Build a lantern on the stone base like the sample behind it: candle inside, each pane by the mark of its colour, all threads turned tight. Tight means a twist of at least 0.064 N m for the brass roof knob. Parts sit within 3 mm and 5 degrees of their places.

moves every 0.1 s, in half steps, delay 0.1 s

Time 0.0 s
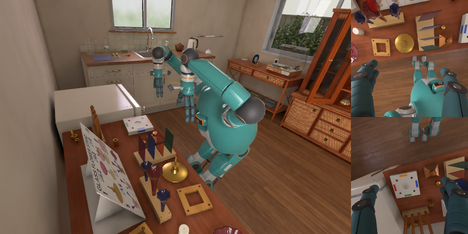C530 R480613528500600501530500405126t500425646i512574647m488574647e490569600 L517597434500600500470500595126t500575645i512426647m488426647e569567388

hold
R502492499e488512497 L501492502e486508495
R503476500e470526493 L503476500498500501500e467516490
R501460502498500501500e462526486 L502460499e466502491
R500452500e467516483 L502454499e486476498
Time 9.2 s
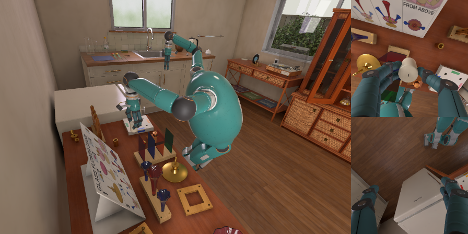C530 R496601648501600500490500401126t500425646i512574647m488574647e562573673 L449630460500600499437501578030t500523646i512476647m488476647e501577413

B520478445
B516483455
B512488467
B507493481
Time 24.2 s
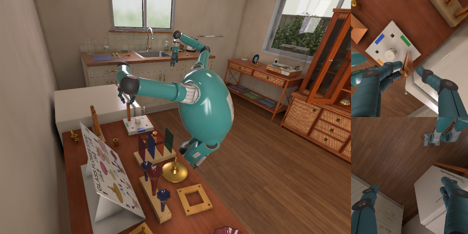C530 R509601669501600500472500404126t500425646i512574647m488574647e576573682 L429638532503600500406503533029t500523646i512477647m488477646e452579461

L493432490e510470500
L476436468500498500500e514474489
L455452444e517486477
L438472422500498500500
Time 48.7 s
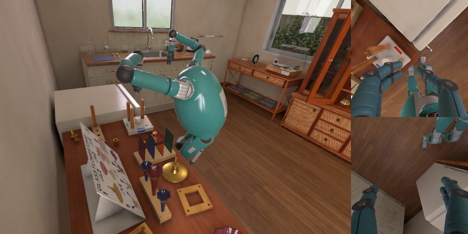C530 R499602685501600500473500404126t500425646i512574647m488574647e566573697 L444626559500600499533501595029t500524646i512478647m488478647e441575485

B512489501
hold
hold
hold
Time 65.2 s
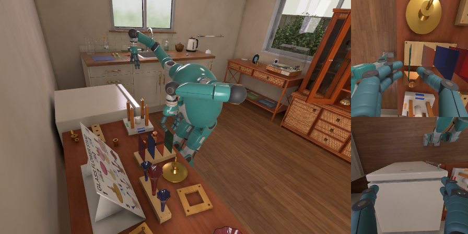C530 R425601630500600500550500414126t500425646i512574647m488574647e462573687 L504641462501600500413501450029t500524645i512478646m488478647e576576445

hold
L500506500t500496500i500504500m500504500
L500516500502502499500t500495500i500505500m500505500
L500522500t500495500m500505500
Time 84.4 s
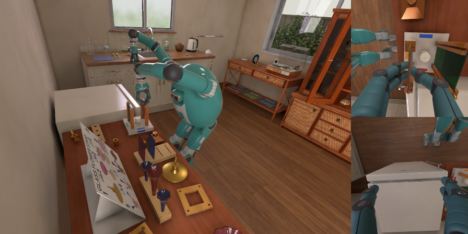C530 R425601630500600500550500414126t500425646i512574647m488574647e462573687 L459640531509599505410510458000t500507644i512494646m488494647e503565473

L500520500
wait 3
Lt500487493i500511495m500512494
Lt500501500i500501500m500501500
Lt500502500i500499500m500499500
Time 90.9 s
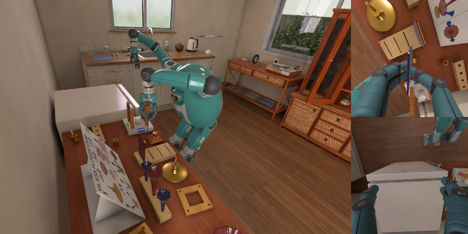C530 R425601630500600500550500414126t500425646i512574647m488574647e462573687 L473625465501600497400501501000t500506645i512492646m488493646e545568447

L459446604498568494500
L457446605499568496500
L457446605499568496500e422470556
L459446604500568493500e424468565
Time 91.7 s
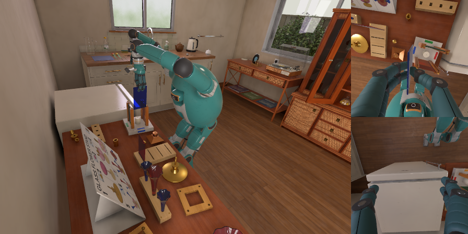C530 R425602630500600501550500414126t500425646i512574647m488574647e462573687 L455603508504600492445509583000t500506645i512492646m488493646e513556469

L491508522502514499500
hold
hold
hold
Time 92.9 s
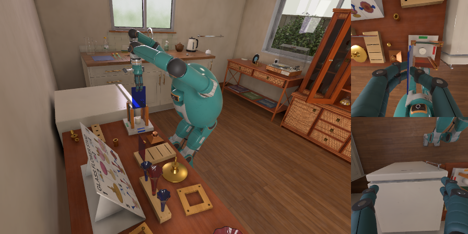C530 R425601630500600500550500414126t500425646i512574647m488574647e462573687 L452608514505599490460511591000t500506645i512492646m488493646e507559473

hold
L500510500
L500524500
L500536500
L498544501t500475484m500523487
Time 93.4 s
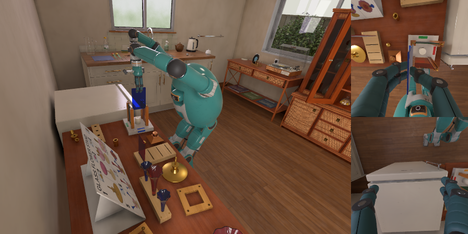C530 R425601630500600500550500414126t500425646i512574647m488574647e462573687 L452611514505599490459511591000t500506645i512492646m488493646e507560473

L498558501
L500570500
L499576498
L499576498e491528492
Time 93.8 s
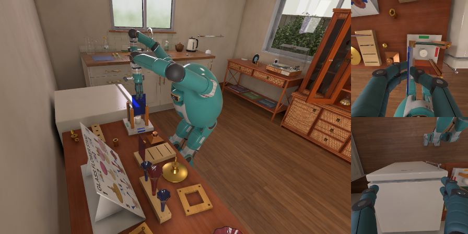C530 R425601630500600500550500414126t500425646i512574647m488574647e462573687 L452623514505599490460511591000t500506645i512493646m488493646e505565470

L500576500
L500572500
L500558500
L498540501
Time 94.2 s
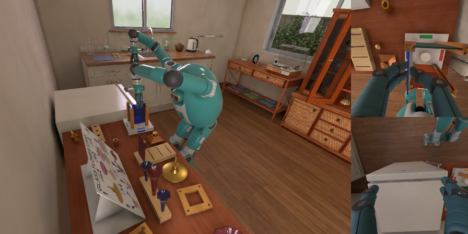C530 R425601630500600500550500414126t500425646i512574647m488574647e462573687 L452639514505599490460511591000t500506645i512492646m488493646e503572469

L500520500
L500506500
hold
hold
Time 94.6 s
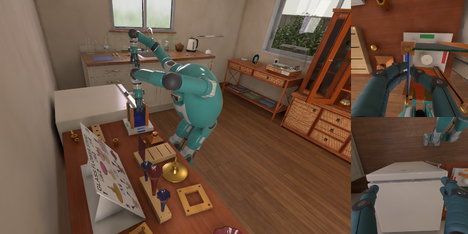C530 R425601630500600500550500414126t500425646i512574647m488574647e462573687 L452644515505599491460511591000t500506644i512492646m488493646e502575468

Lt500481490i500517492m500518491
Lt500493497i500506498m500506498
Lt500501500i500499500m500499500
Lt500502500i500498500m500498500
Lt500503500i500497500m500497500
Lt500504500i500496500m500496500
Lt500508500i500493500m500492500
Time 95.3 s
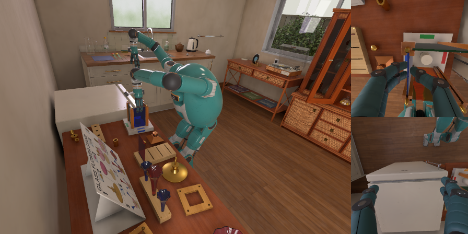C530 R425601630500600500550500414126t500425646i512574647m488574647e462573687 L452644514505599491460511591002t500509645i512490647m488491647e502575468

Lm500494500
Li500496500
L500500500
L500498500
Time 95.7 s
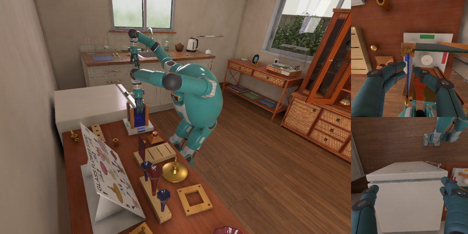C530 R425601630500600500550500414126t500425646i512574647m488574647e462573687 L452644514505599491460511591016t500517645i512484647m488484647e502575468

L500484500
L500464500498498501500
L502438496498488501500
L502422486498476501500
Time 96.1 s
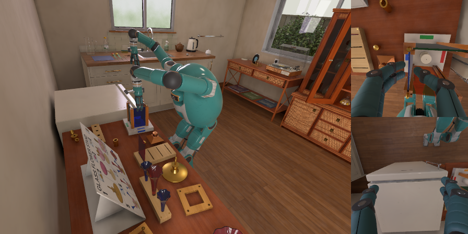C530 R425601630500600500550500414126t500425646i512574647m488574647e462573687 L452637514505599490456511589016t500517645i512484647m488484647e503571469

L504424459500462503500e534458489
L506440428500450503500
L508464401500444503500
L509486386500440503500
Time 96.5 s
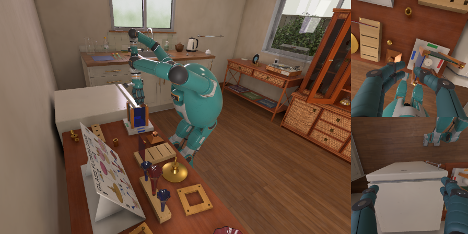C530 R425601630500600500550500414126t500425646i512574647m488574647e462573687 L453625503506599491433510573016t500517645i512484647m488484647e509565466

L508496378501438504500
L508500378499438506500
L511500379499438506500e549504468
L518500381501438504500
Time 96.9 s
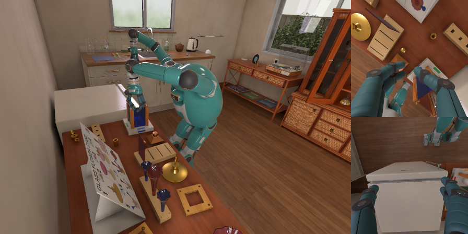C530 R425601630500600500550500414126t500425646i512574647m488574647e462573687 L455624477506600494407508536016t500517645i512484647m488484647e521567457

L527500384501438504500
L537502387501440504500
L544512399502444506500
L544528416502446506500
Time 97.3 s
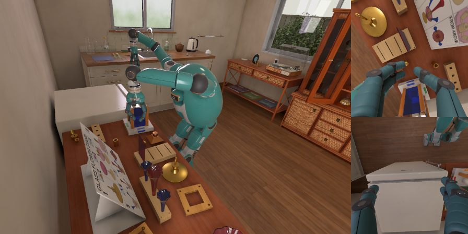C530 R425601630500600500550500414126t500425646i512574647m488574647e462573687 L463625450504600498401503486016t500517645i512484647m488484647e536570449

L534554439501448504500
L521572461501454504500e529518485
L510568483500466503500
L504550495500478503500
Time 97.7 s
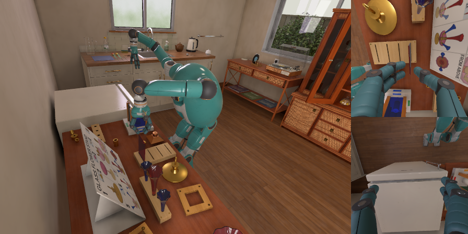C530 R425601630500600500550500414126t500425646i512574647m488574647e462573687 L468636441501600500410501456016t500517645i512484647m488484647e542573446

L500528500
hold
L498500501500500500500
hold
L500502500
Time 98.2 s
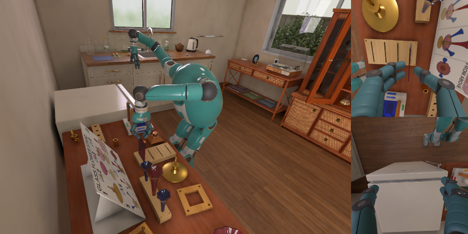C530 R425601630500600500550500414126t500425646i512574647m488574647e462573687 L468641441500600500413500450016t500517645i512484647m488484647e543575445

L500508500502500499500
L500516500
L498530501
L500540500
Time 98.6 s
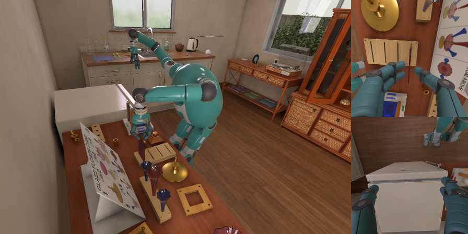C530 R425601630500600500550500414126t500425646i512574647m488574647e462573687 L468645441501600501413501450016t500517645i512484647m488484647e542576445

L499536498
L500524500
L500512500
hold
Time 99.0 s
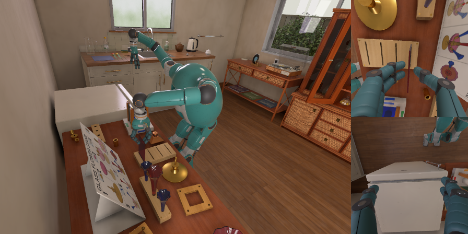C530 R425601630500600500550500414126t500425646i512574647m488574647e462573687 L468650441501600501413501450016t500517645i512484647m488484647e542578444

L500500500
hold
Lt500497501i500504500m500505500
Lt500496501i500505500
Lt500496500i500505500m500505500
Lt500494500i500505500m500506500
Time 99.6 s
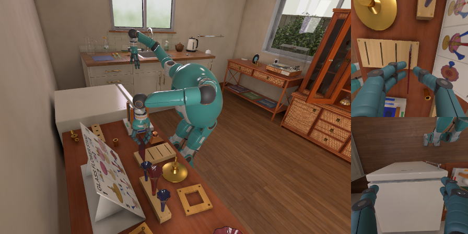C530 R425601630500600500550500414126t500425646i512574647m488574647e462573687 L468650441501600501413501450009t500514646i512487647m488488647e542579444

Lt500494500i500505500m500506500
Li500505500m500506500
L500498500t500494500i500506500m500505500
L500484500t500494497i500504498m500505497
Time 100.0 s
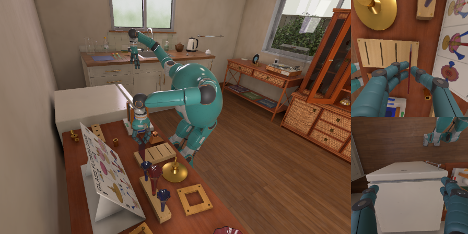C530 R425601630500600500550500414126t500425646i512574647m488574647e462573687 L468650441501600501413501450001t500510646i512492647m488492648e542579444

L500466500500502500500t500483491i500511494m500513493
L500440500500510500500t500474483i500519489m500521488
L501416502500518500500t500473482i500521488m500522487
L501392502499530498500t500473483i500521489m500523488
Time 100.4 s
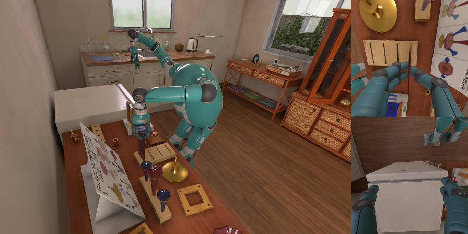C530 R425601630500600500550500414126t500425646i512574647m488574647e462573687 L468641441501600500411501455000t500507645i512493646m488493646e542576445

L501378502499538498500e498458517
L500374503499542498500e489454521
L499374506499542498500
L495382524498540497500
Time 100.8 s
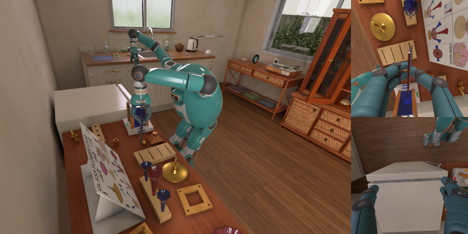C530 R425601630500600500550500414126t500425646i512574647m488574647e462573687 L468615441502600499402501481000t500507645i512493646m488493646e542568448

L489396546498540497500
L480428576498540497500
L472458602499540498500
L468482617499542498500e462476529
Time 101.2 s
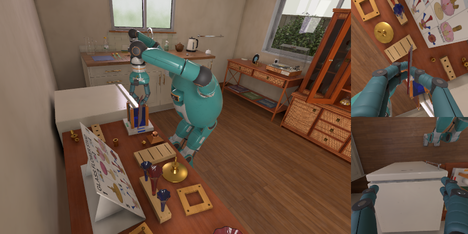C530 R425601630500600500550500414126t500425646i512574647m488574647e462573687 L464595456503600497401503514000t500507645i512493646m488493646e534560455

L466494621499542498500e457478533
L467500623499540498500e449482536
L467500623500540497500e446486541
L467498623500542497500
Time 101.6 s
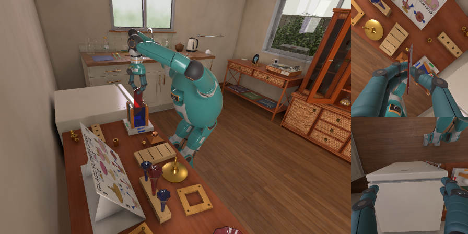C530 R425601630500600501550500414126t500425646i512574647m488574647e462573687 L457595483503600495410505543000t500507645i512493646m488493646e523556462

L465500622499542496500
L466498624500542497500
L467500623500542497500
L466500621500540497500
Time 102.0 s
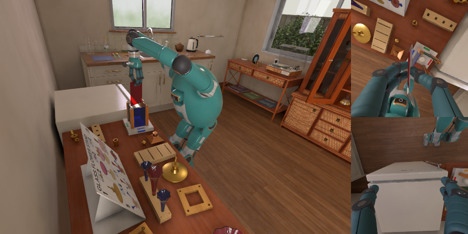C530 R425601630500600501550500414126t500425646i512574647m488574647e462573687 L449595509504600493428508569000t500507645i512493646m488493646e509554475

L468504620500540497500e443492583
L470514613500538497500
L474526598500534497500
L482538562500526497500
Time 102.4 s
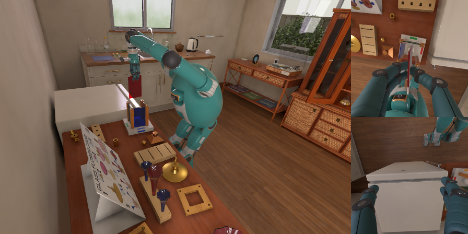C530 R425601630500600501550500414126t500425646i512574647m488574647e462573687 L443598533505600492451510586000t500507645i512493646m488493646e498554492

L491540527500516500500
L498526507
hold
hold
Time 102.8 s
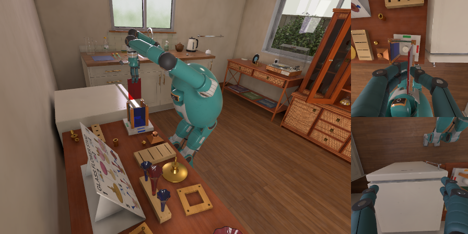C530 R425601630500600501550500414126t500425646i512574647m488574647e462573687 L442603537505600491457510590000t500507645i512493646m488493646e495557494

hold
L500506500502502499500
L498512501502504499500
L498516501
L498518501
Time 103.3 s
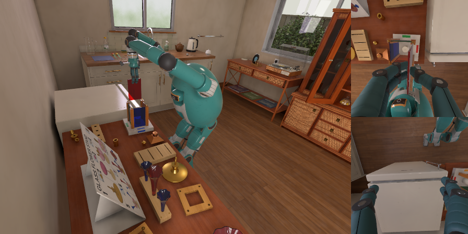C530 R425601630500600500550500414126t500425646i512574647m488574647e462573687 L441605537505600492459509591000t500507645i512493646m488493646e495558493

L500518500
L499512498
hold
L500500500
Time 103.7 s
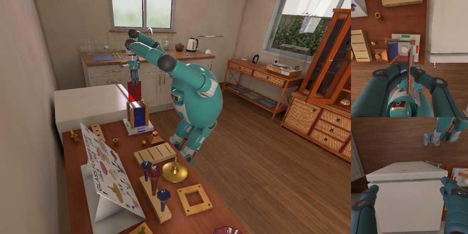C530 R425601630500600500550500414126t500425646i512574647m488574647e462573687 L441608537505600492459509591000t500507645i512493646m488493646e494559493

hold
hold
L502512499t500475484i500522488m500523487
L502524499498498501500
L500536500
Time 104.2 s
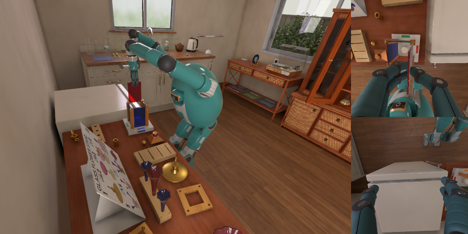C530 R425601630500600500550500414126t500425646i512574647m488574647e462573687 L442610537505600492459509591000t500507645i512493646m488493646e494560492

L500544500
L500558500
L497570500
L500576500
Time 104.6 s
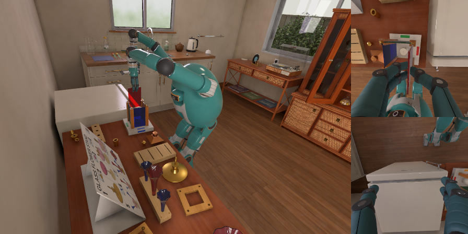C530 R425601630500600500550500414126t500425646i512574647m488574647e462573687 L442621537505600491458510590000t500507645i512493646m488493646e493564490

L500576500e490528493
L500576500
L499572498
L499558498
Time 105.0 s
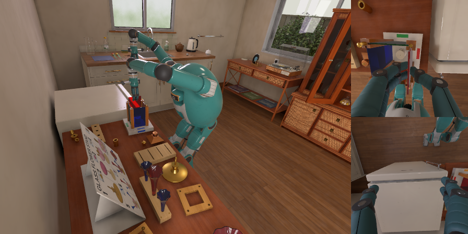C530 R425601630500600500550500414126t500425646i512574647m488574647e462573687 L442639537505600492458510590000t500507645i512493646m488493646e490572488

L500540500
L498520501
hold
hold
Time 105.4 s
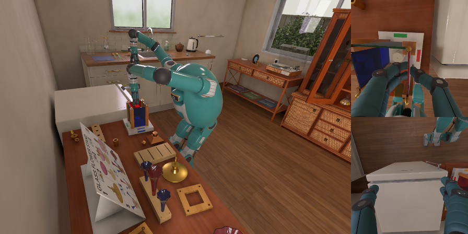C530 R425601630500600500550500414126t500425646i512574647m488574647e462573687 L441644537505600492458509590000t500507645i512493646m488494646e489575487

hold
Lt500487493i500511495m500512494
Lt500501500i500501500m500501500
Lt500501500i500499500m500499500
Lt500502500i500497500m500497500
Lt500503500i500496500m500496500
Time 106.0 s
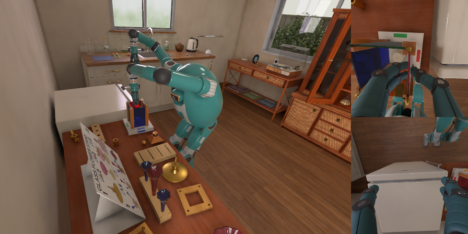C530 R425601630500600500550500414126t500425646i512574647m488574647e462573687 L441644537504600492458509590000t500509645i512492646m488492647e489575487

L502502499t500508500i500492500m500491500
Lt500517500i500484500m500484500
Lt500523500i500478500m500477500
Lt500527500i500473500m500473500
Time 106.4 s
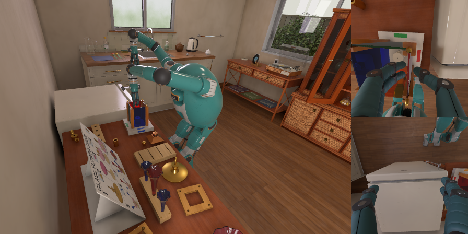C530 R425601630500600500550500414126t500425646i512574647m488574647e462573687 L442645537505600492458509590022t500520645i512481646m488481647e489575487

Lt500528500i500471500m500472500
Lt500528500i500471500m500471500
Lt500528500i500475500m500474500
Lt500527499i500478500m500478500
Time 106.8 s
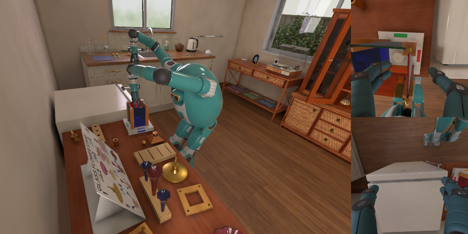C530 R425601630500600500550500414126t500425646i512574647m488574647e462573687 L442645537505600492458509590088t500553646i512448647m488448647e489575487

Lt500517500
Li500488499m500489499
Lt500502500
hold
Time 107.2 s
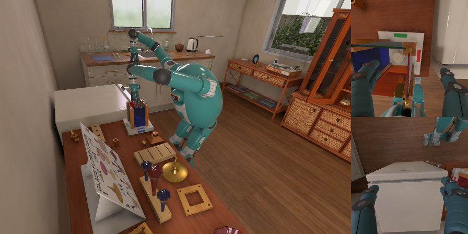C530 R425601630500600500550500414126t500425646i512574647m488574647e462573687 L442644537505600492458509590126t500575646i512427646m488428647e489575487

hold
L500490500
L500474500
L500450497
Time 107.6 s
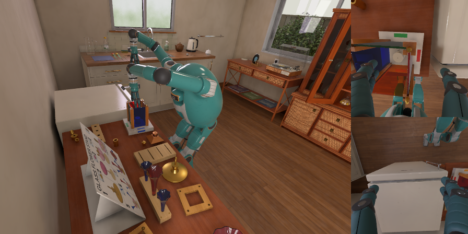C530 R425601630500600500550500414126t500425646i512574647m488574647e462573687 L442643537505600492458509590126t500575646i512426646m488426646e489575487

L504426492
L514420472
L527432442500502500500
L539454415503502500500
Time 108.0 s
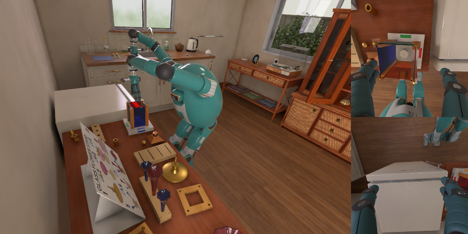C530 R425601630500600500550500414126t500425646i512574647m488574647e462573687 L443628533504600492458509590126t500575645i512426646m488426646e493568486

L547476397503502500500e569486415
L551494389e576494415
L551500386500502500500
L551500386
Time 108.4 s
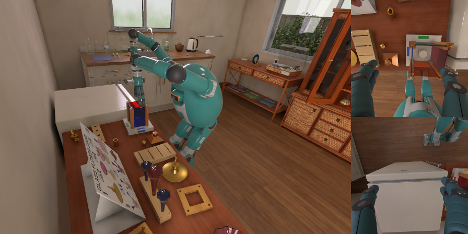C530 R425601630500600500550500414126t500425646i512574647m488574647e462573687 L454624511504600493459508591126t500575645i512426646m488426646e507565469

L551500386502502499500
L553500387502502499500
L553502387e590512450
L550500387500502500500e590508460
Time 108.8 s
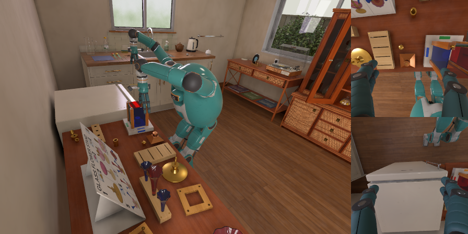C530 R425601630500600500550500414126t500425646i512574647m488574647e462573687 L465624486503600494461507592126t500575645i512426646m488426646e525569453

L550500387e587512466
L553500387500502500500e585512473
L553500387502502499500
L551500386
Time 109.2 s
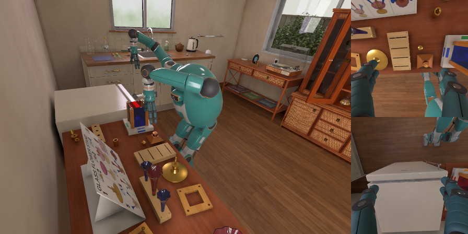C530 R425601630500600500550500414126t500425646i512574647m488574647e462573687 L476624462503600495462506592126t500575645i512426646m488426646e545571446

L550502387501502502500
L551500389
L554500389
L559500392500502500500
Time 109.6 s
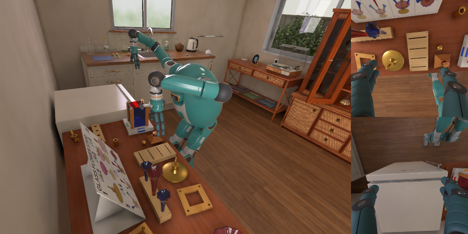C530 R425601630500600500550500414126t500425646i512574647m488574647e462573687 L489624435502600496463504593126t500575645i512426646m488426646e562575443

L566500395
L572500400500502500500
L580500407501502502500
L585500410
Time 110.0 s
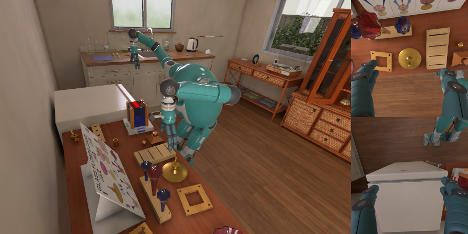C530 R425601630500600500550500414126t500425646i512574647m488574647e462573687 L502624415502600497464504593126t500575645i512426646m488426646e569577443

L589500412500502500500
L589504415500502500500
L590508417500502500500
L582524423500502500500
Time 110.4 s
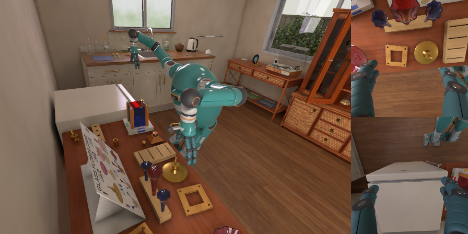C530 R425601630500600500550500414126t500425646i512574647m488574647e462573687 L522624397501600498465502594126t500575645i512426646m488426646e578578445

L570550434500502500500
L548580451500502500500
L524604472
L507620490500502500500e498514497
